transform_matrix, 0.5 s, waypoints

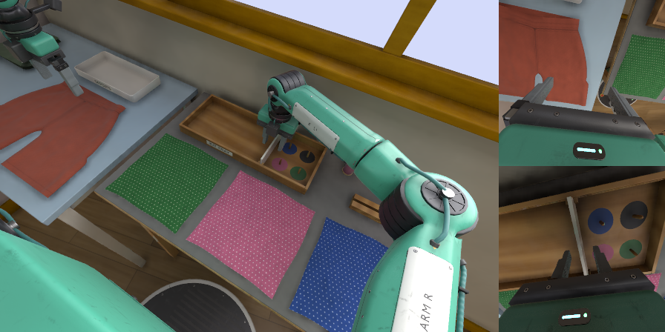R 660 59 52, 1 1 -100, 1 -100 -1, 44. L 406 562 218, 0 0 -100, 0 -100 0, 110. Base. Camera 203 -83 609, 51 24 -83, 51 -86 6
right matrix: 1.000 0.007 0.007 0.660 0.007 -1.000 0.010 0.059 0.007 -0.010 -1.000 0.052; gripper: 0.044
left matrix: 1.000 0.000 -0.003 0.406 0.000 -1.000 -0.001 0.562 -0.003 0.001 -1.000 0.218; gripper: 0.110
base: 0.000 0.000 0.000

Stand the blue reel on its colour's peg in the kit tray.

right matrix: 0.998 0.008 0.063 0.645 0.008 -1.000 0.008 -0.022 0.063 -0.007 -0.998 0.085
left matrix: 1.000 0.000 -0.001 0.406 0.000 -1.000 0.000 0.562 -0.001 0.000 -1.000 0.218
